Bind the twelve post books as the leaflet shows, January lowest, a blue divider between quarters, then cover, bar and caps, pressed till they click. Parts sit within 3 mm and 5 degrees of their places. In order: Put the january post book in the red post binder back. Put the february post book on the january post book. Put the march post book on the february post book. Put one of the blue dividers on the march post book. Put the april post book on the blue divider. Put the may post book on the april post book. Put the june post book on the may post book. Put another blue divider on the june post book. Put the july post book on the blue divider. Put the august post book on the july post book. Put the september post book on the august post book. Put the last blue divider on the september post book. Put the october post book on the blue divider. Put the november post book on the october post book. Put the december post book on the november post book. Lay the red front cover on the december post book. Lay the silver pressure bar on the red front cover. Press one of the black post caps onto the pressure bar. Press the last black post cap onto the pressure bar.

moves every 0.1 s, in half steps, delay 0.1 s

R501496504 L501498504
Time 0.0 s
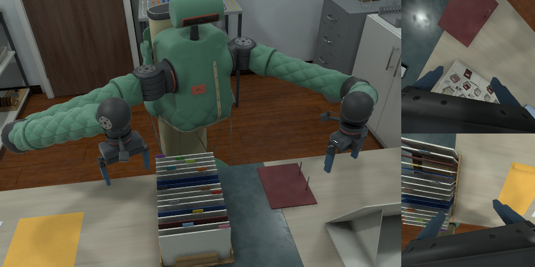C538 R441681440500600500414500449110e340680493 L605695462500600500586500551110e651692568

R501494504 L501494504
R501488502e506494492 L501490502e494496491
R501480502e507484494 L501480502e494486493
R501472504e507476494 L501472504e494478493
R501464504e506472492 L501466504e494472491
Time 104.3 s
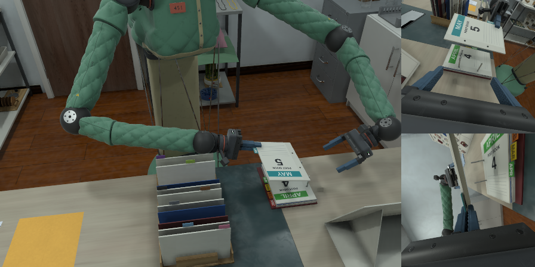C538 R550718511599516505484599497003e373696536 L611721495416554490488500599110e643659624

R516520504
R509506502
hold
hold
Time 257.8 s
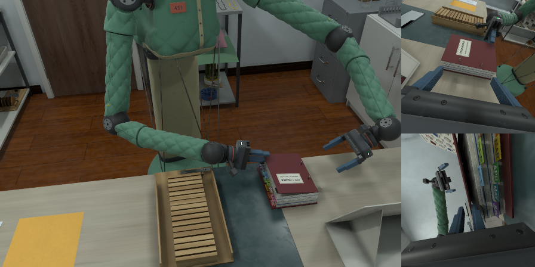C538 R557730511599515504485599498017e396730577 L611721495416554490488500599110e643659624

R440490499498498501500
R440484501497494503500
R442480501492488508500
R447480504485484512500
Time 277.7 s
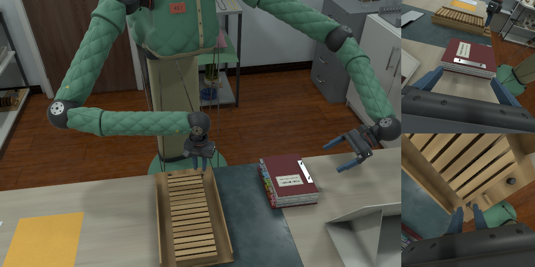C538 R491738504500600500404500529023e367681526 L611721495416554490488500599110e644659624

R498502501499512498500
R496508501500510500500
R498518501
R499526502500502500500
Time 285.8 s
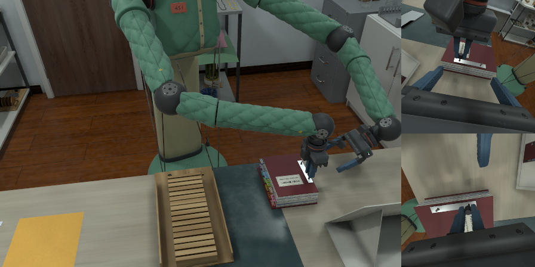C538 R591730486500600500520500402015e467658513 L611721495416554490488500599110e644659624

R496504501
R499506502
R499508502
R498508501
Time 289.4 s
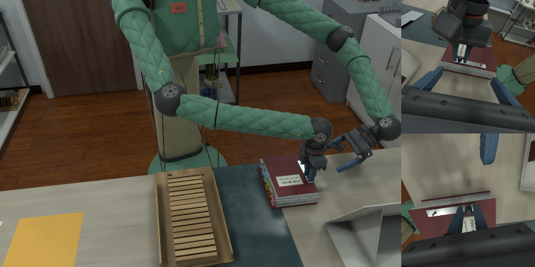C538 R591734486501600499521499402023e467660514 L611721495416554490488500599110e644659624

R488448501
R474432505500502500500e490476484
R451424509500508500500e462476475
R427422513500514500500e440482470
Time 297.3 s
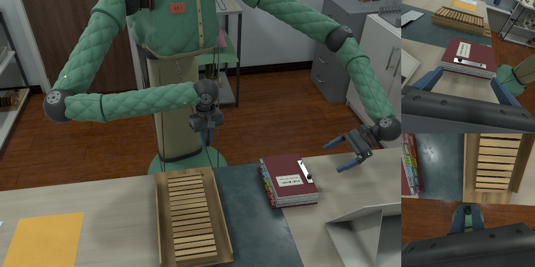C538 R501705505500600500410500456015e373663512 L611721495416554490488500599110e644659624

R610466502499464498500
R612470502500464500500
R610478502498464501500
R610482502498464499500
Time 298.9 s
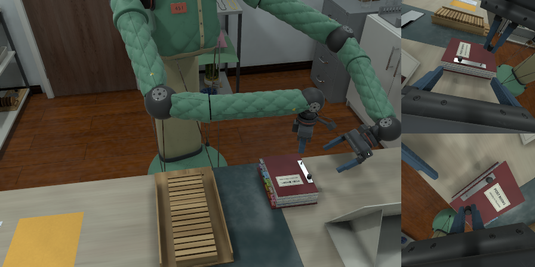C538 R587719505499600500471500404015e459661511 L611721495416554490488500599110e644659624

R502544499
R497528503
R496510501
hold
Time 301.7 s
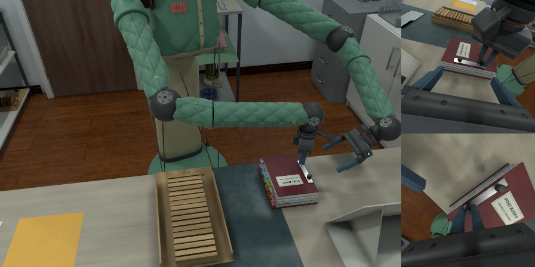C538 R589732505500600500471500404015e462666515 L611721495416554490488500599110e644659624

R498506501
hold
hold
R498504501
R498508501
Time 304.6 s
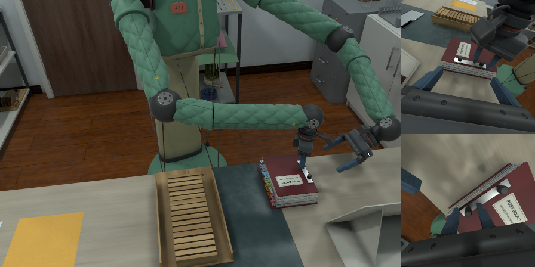C538 R589734505500600500471500404040e462668515 L611721495416554490488500599110e644659624

R498484501 L505490503
R496472501 L515486502
R490452501e508478490 L524480504
R484430500 L531474506
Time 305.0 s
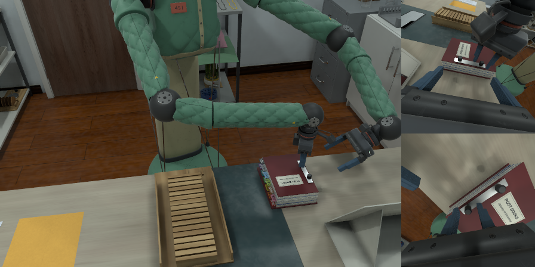C538 R589732505501600500471500404040e462667515 L612720496416554490488500599110e644658624

R468410498 L535472507
R456402499 L537470507
R447414495 L533472506
R445426494 L530474504
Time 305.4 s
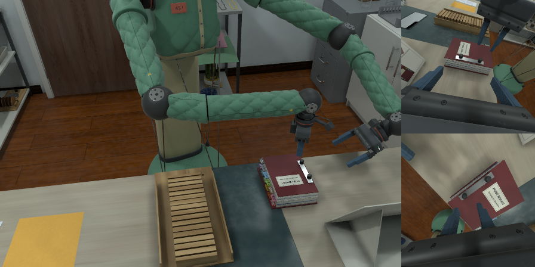C538 R583716504501600499471500404040e455660509 L620715497416554490488500599110e646656625

R449440495 L524480504e492492477
R460458496 L513486503
R471472499
R481484499
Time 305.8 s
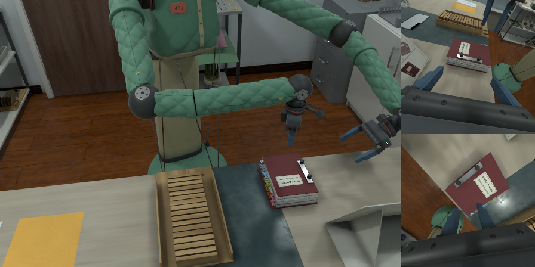C538 R574703503501600500471500404040e446656505 L625711497416554490488500599110e647653626

R492490502
hold
R496496501
hold
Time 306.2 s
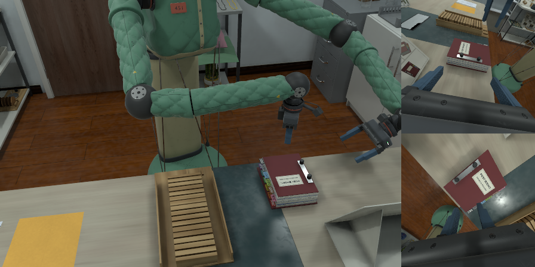C538 R572702503501600500471500404040e445656504 L625711497416554490488500599110e647653625

hold
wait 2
L496494501
hold
hold
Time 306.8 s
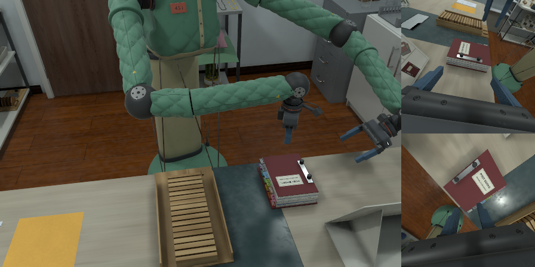C538 R571702503501600500471500404040e444656504 L625711497416554490488500599110e647653625

hold
hold
hold
hold
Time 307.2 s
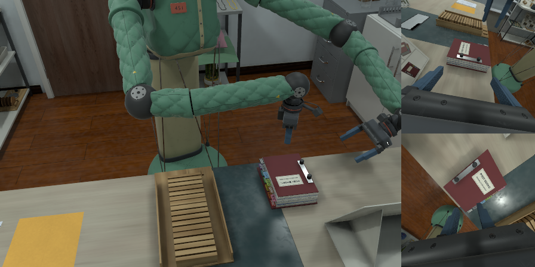C538 R571702503501600500471500404040e444656504 L625711497416554490488500599110e647653625

hold
hold
hold
hold
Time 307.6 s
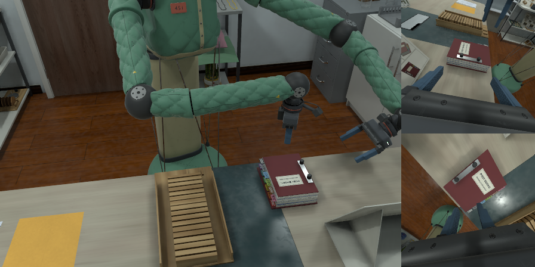C538 R571702503501600500471500404040e444656504 L625711497416554490488500599110e647653625

done
